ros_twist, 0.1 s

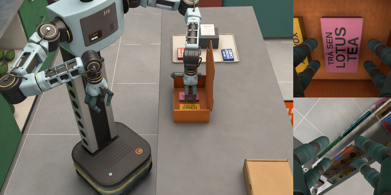R 349 -222 1060, 0 0 -100, 0 100 0, 34, tips 19 -25 131, 19 25 131, -19 25 131, -19 -25 131. L 464 214 894, 0 0 -100, -67 74 0, 68, tips 19 42 131, 19 -42 131, -19 -42 131, -19 42 131. Base. Camera 1267 -778 2070, -55 48 -68, 70 71 -5

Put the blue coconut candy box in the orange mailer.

right_twist: {linear: {x: 0.000, y: 0.000, z: 0.000}, angular: {x: 0.00, y: 0.00, z: 0.00}}
right_gripper: {position: 0.034}
right_thumb: {thumb_x: 0.000, thumb_y: 0.000, thumb_z: 0.000}
right_index: {index_x: 0.000, index_y: 0.000, index_z: 0.000}
right_middle: {middle_x: 0.000, middle_y: 0.000, middle_z: 0.000}
right_ring: {ring_x: 0.000, ring_y: 0.000, ring_z: 0.000}
left_twist: {linear: {x: -0.041, y: 0.033, z: 0.247}, angular: {x: 0.00, y: 0.00, z: -0.08}}
left_gripper: {position: 0.068}
left_thumb: {thumb_x: 0.000, thumb_y: 0.000, thumb_z: 0.000}
left_index: {index_x: 0.000, index_y: 0.000, index_z: 0.000}
left_middle: {middle_x: 0.000, middle_y: 0.000, middle_z: 0.000}
left_ring: {ring_x: 0.000, ring_y: 0.000, ring_z: 0.000}
cmd_vel: {linear: {x: 0.000, y: 0.000}, angular: {z: 0.00}}
